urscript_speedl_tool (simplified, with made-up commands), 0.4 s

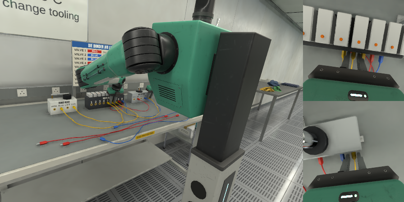R 25 412 1446, -22 94 26, 76 0 65, 23. L -250 411 1215, -23 93 27, 77 1 63, 22. Base. Camera 457, 3 29 96, 99 -11 0

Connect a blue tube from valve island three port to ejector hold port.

right: speedl(in_tool([-0.031, 0.030, -0.086, -0.11, 0.00, 0.29]), a=5)
right: rq_move(204)
left: speedl(in_tool([-0.037, -0.014, -0.086, 0.13, -0.05, -0.34]), a=5)
left: rq_move(204)
set_base([0.000, 0.000, 0.000])
